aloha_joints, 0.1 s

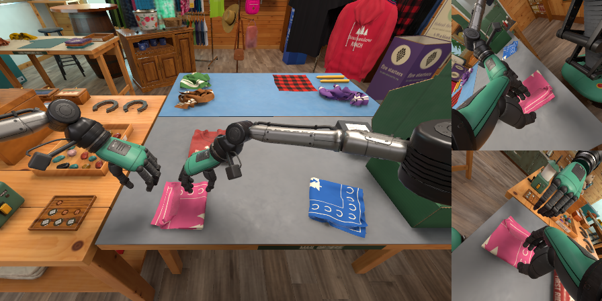R joints 89 23 -99 85 109 -43 -39, 473 78 63, 0 5 -100, 0 100 5, 36, tips 15 21 125, 21 72 125, 4 73 126, -13 73 121, -28 75 109. L joints 97 68 -101 101 124 -65 -72, 443 226 115, 0 0 -100, 7 100 0, 36, tips 15 -21 124, 21 -73 125, 4 -72 125, -12 -73 121, -28 -75 109. Torso joints 253. Base. Head 0 35. Camera 138 0 513, 74 0 -67, 0 -100 0
[1.694, 1.188, -1.756, 1.765, 2.162, -1.129, -1.263, 0.38, 0.015, -0.021, 0.124, 0.021, -0.073, 0.125, 0.004, -0.072, 0.125, -0.012, -0.073, 0.121, -0.028, -0.075, 0.109, 1.551, 0.400, -1.735, 1.486, 1.894, -0.757, -0.685, 0.37, 0.015, 0.021, 0.125, 0.021, 0.072, 0.125, 0.004, 0.073, 0.126, -0.013, 0.073, 0.121, -0.028, 0.075, 0.109, 0.253, 0.000, 0.000, 0.000, 0.002, 0.619]

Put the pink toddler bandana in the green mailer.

[1.695, 1.163, -1.746, 1.731, 2.179, -1.170, -1.307, 0.38, 0.015, -0.021, 0.124, 0.021, -0.072, 0.125, 0.004, -0.073, 0.125, -0.012, -0.073, 0.121, -0.028, -0.075, 0.109, 1.564, 0.435, -1.780, 1.549, 1.879, -0.721, -0.667, 0.37, 0.015, 0.021, 0.125, 0.021, 0.072, 0.125, 0.004, 0.072, 0.125, -0.013, 0.074, 0.121, -0.027, 0.076, 0.110, 0.253, 0.000, 0.000, 0.000, 0.001, 0.619]
